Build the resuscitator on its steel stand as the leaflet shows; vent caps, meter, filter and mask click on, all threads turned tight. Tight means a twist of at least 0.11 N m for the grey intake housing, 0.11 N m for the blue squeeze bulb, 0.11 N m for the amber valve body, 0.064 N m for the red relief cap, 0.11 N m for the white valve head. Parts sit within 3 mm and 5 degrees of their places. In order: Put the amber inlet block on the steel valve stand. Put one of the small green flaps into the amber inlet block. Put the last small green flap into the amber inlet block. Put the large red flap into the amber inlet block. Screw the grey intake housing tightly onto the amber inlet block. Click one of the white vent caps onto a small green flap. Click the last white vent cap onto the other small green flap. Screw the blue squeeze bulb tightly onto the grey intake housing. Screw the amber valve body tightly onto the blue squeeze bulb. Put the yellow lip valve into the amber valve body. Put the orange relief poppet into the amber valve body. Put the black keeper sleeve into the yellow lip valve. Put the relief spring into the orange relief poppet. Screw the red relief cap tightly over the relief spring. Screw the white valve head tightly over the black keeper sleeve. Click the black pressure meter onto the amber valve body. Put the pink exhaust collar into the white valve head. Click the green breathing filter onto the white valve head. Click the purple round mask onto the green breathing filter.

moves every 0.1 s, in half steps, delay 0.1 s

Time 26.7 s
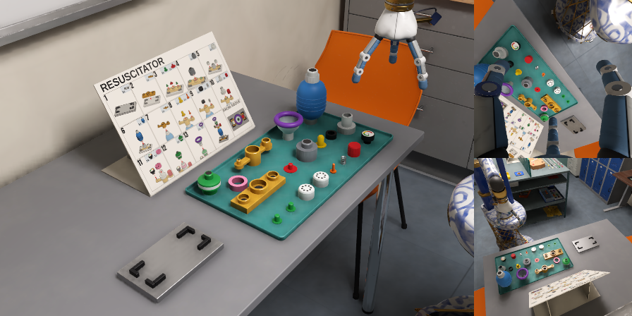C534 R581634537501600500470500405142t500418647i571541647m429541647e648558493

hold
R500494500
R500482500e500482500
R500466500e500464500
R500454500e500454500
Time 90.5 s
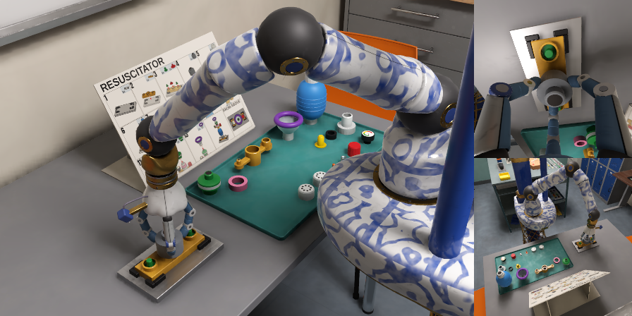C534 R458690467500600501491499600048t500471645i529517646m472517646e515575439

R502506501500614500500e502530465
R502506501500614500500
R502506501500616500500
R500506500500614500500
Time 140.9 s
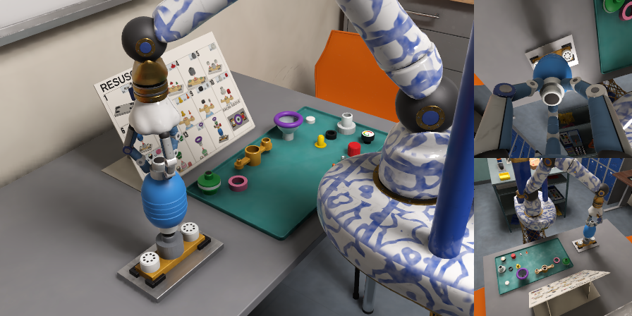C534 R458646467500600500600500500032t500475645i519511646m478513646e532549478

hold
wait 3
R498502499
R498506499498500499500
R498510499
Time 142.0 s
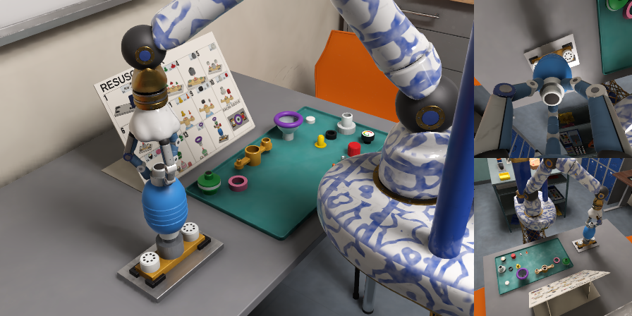C534 R458650467501600500600499500032t500475645i519511646m478513646e530551478

R500508500e497504512
Re497502508
R500504500
hold
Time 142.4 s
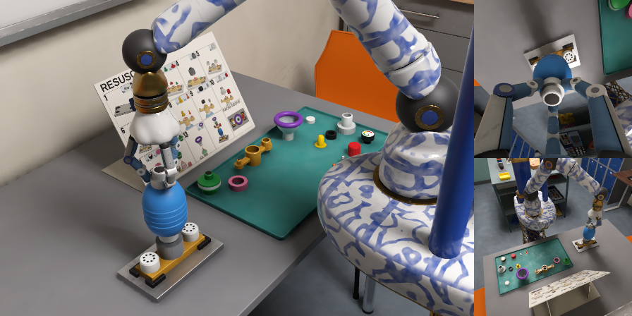C534 R458651467501600500600499500032t500475645i519511646m478513646e529552480

hold
R500504500500520500500
R500504500500546500500
R501504498500576500500
R501504498500598500500
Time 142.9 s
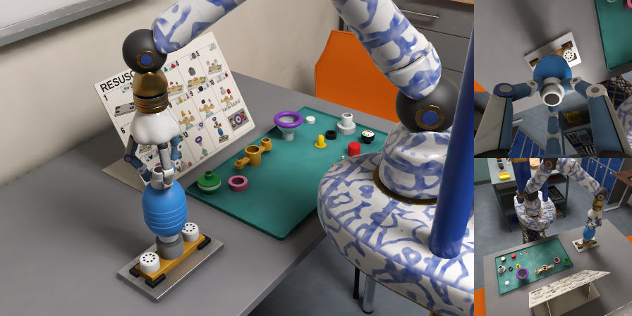C534 R458651467501600500599499484032t500475645i519511646m478513646e529551479

R502504497498610499500
R501504498497612501500
R501504498500614500500
R501504496500614500500
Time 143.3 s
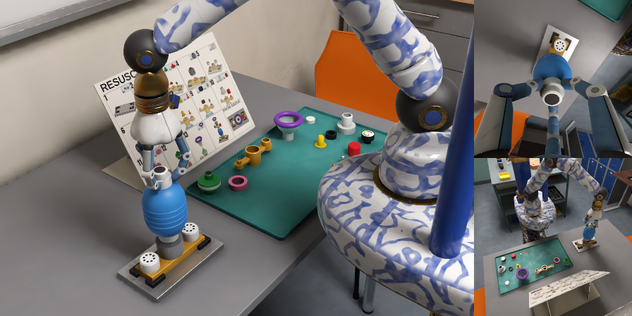C534 R458651467500600499561499421032t500475645i519511646m478513646e530551475

R499504494498614499500e499500468
R499504497498612499500i466483477m533479477
R498504496498612499500
R498504496499614502500
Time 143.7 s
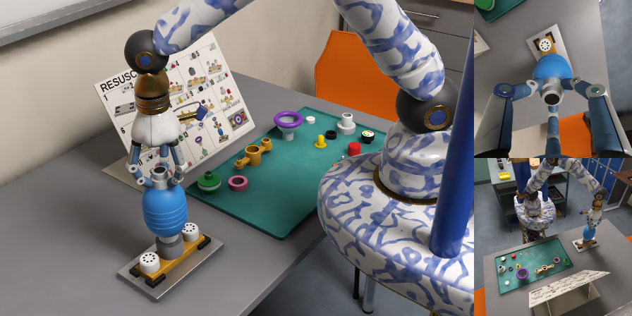C534 R458651467500600499483499401032t500475645i519511646m478513646e530550469

R497504498499616502500
R497504498498614499500
R496504499498614499500
R496504499497614501500e498506467
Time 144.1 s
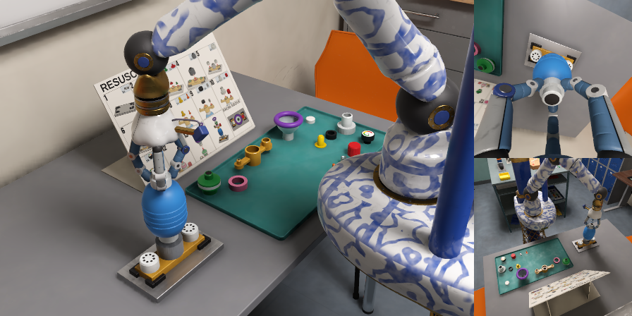C534 R458651466499600500416500445032t500475645i519511646m478513646e530551464

R497504501499614502500
R497504501499614502500
R497504501500614500500
R497504501500612500500
